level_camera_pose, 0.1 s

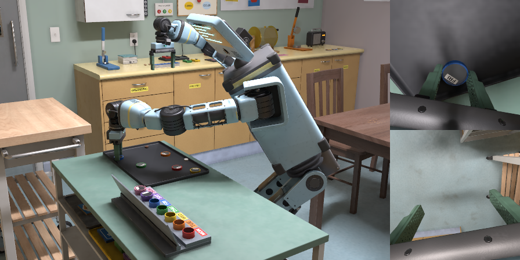R -164 367 2291, -1 100 0, -80 -1 -60, 110. L -333 684 1845, -1 100 0, -7 0 -100, 41. Base. Camera 702, 0 29 96, 100 0 0
R459592823499600500420499440110 L417671711499600500493500400041 B500500500

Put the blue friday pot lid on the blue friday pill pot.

L417668711499600500493500400035
